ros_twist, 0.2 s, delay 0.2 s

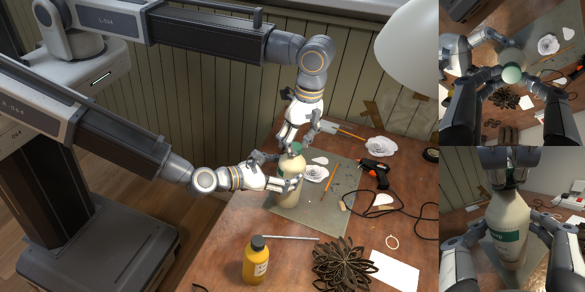R 729 139 136, 68 71 -17, 73 -69 0, 64, tips 0 -47 145, 12 35 147, -12 35 147. L 736 148 211, 0 -1 -100, 58 81 -1, 24, tips 0 22 145, 12 -22 146, -12 -16 145. Camera 830 -484 750, -33 67 -66, 90 44 0

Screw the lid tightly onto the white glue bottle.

right_twist: {linear: {x: -0.020, y: -0.023, z: 0.008}, angular: {x: 0.00, y: 0.00, z: 0.00}}
right_gripper: {position: 0.086}
right_thumb: {thumb_x: 0.000, thumb_y: -0.053, thumb_z: 0.000}
right_index: {index_x: 0.000, index_y: 0.067, index_z: 0.000}
right_middle: {middle_x: 0.000, middle_y: 0.070, middle_z: 0.000}
left_twist: {linear: {x: 0.000, y: 0.001, z: 0.034}, angular: {x: 0.00, y: 0.00, z: 0.00}}
left_gripper: {position: 0.044}
left_thumb: {thumb_x: 0.000, thumb_y: 0.047, thumb_z: 0.000}
left_index: {index_x: 0.000, index_y: -0.052, index_z: 0.000}
left_middle: {middle_x: 0.000, middle_y: -0.074, middle_z: 0.005}
